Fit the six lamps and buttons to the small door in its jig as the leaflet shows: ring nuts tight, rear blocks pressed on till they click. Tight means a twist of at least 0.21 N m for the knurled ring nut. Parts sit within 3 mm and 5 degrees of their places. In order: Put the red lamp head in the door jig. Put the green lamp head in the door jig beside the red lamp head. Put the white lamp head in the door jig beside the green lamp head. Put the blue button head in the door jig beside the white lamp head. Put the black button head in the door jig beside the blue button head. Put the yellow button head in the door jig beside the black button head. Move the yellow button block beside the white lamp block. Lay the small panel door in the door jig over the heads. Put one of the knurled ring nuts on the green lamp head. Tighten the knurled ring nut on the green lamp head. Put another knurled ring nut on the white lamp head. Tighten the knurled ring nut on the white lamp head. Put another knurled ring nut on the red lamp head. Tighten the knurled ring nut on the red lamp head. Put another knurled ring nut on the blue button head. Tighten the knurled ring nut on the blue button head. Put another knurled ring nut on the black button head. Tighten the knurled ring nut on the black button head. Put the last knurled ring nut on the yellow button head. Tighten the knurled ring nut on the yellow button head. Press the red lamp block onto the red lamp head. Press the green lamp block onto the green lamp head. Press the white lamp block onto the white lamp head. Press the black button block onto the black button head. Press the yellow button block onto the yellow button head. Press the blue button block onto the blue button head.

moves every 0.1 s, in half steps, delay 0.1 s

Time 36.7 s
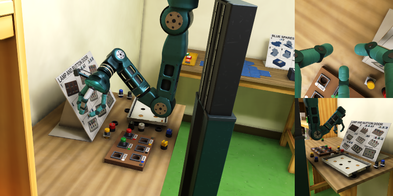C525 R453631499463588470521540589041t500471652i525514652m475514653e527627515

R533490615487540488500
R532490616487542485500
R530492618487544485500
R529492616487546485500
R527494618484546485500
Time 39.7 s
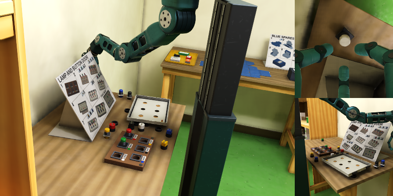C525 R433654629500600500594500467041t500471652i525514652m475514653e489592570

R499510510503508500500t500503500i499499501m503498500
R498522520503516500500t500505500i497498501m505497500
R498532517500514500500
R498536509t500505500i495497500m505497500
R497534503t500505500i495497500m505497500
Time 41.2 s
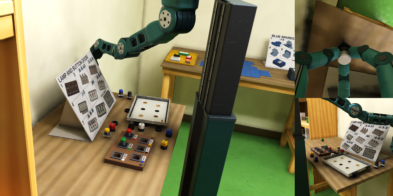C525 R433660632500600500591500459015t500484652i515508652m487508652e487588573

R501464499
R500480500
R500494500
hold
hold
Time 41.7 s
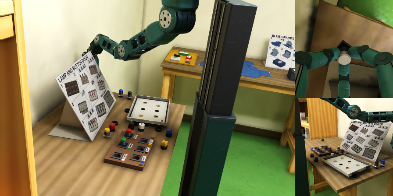C525 R433654632500600500591500459015t500484652i515508652m487508652e488590571

R517482502
R541466508
R576468512497500500500
R604476514494498500500
R621486513493498499500
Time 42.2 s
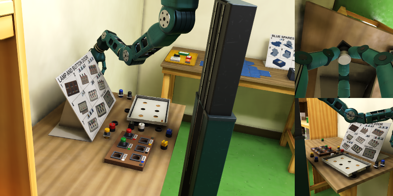C525 R445648634500600499591500459015t500484652i515508652m487508652e493595571

R622492506494498497500
R621498489494494497500
R616502471493490499500
R589504438493484499500
R557504406494478497500
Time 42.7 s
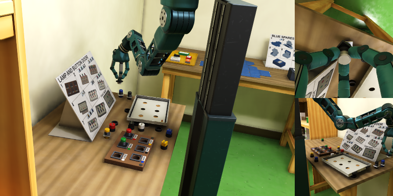C525 R477647631500600495594498465015t500484652i515508652m487508652e511606568

R522506384494472497500
R494504377494470500500
R476504375496470502500
R468504378497468500500
R465504378496466502500
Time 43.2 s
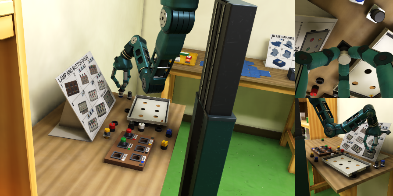C525 R479648599502600493599498490015t500484652i515508652m487508652e516619549

R465504378497466503500
R467504377497464503500
R469504377497462503500
R474504375497460503500
R478504374499460504500
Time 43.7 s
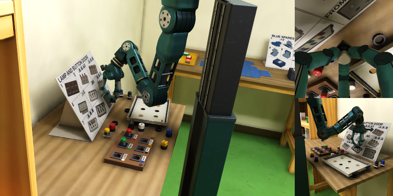C525 R470648567502600493597499524015t500484652i515508652m487508652e518625531

R483504373499458504500
R491504374499456504500
R499504374499456504500
R508504374499454504500
R515502375499452504500
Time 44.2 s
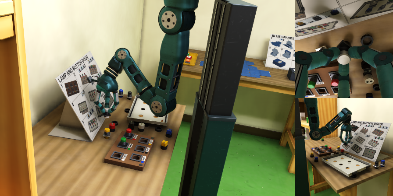C525 R468649533502600495580502560015t500484652i515508652m487508652e526627516

R522502376500452503500
R529504377500450503500
R536506378500448503500
R539508381500448503500
R542508386501448501500
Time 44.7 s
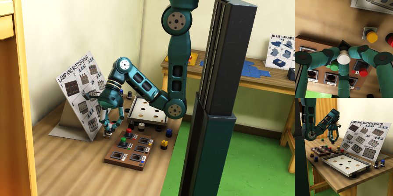C525 R476650500501600499544501590015t500484652i515508652m487508652e539627513

R541510399500454500500t500514493i481488488m517489490
R535514415499462499500
R527518438499472499500
R518520457497482500500
R510514477497490500500
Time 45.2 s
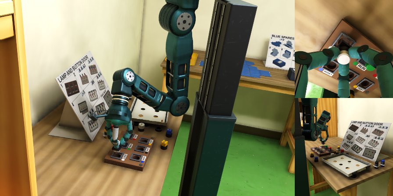C525 R485654478500600501511499599015t500484652i515508652m487508652e540627519

hold
hold
hold
R498502511500502503500
R495504523500504503500
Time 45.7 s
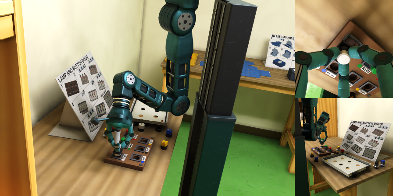C525 R486655476500600500508500600015t500484652i515508652m487508652e540627519

R497506519500504503500
R499508507
R500514500i482488488m516489490
R501516499i482488488m516489490
R500516500i482488488m516489490
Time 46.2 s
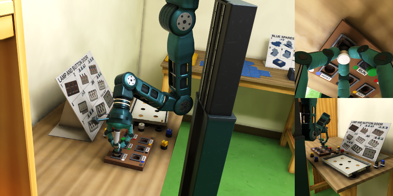C525 R485658479498600500510500599015t500484652i515508652m487508652e544626520

R500516500i482488488m516489490
R500514500i482488488m516489490
R500512500i482488488m516489490
R500510500i482488488m516489490
R500506500i482488488m516489490
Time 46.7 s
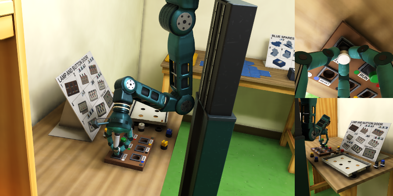C525 R486661479498600500510500599015t500484652i515508652m487508652e545626521

Ri482488488m516489490
Ri482487488m516489490
Ri482487488m516489490
Ri482487488m516489490
Rt500511495i486490492m512491493
Rt500504499i495497498m504497498
Rt500499500i501500500m499500500
Rt500499500
Rt500498500i501501500m499501500
Rt500498500i502501500m498501500
R500500500t500494500i505503500m494504500
R500494500t500490500i508505500m489506500
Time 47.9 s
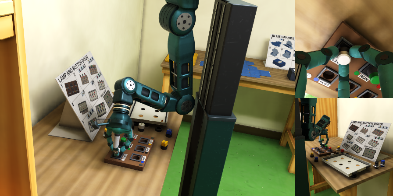C525 R485662479498600500510500599021t500481652i517510653m485509652e546626521

R500486500t500492500m491505500
R500476500m495503500
R497470503
R492472520500508500500
R485476543500520500500
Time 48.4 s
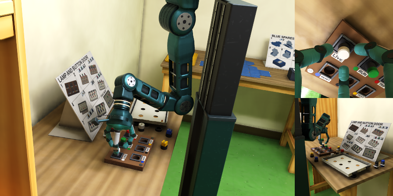C525 R485657480498600500510500599040t500472652i525514653m475514652e544626520

R476486573500534500500
R469494596500546500500
R466500610501552499500
R468506617501554499500
R471508617503554500500
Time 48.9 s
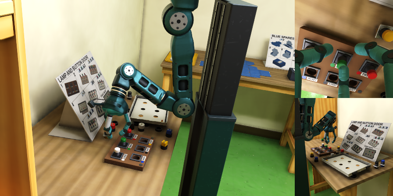C525 R479654500499600500543501590040t500472652i525514653m475514652e546626513

R477506620503554500500
R482504620503550500500
R487504621503546500500
R494504622503544500500
R499502622503540500500
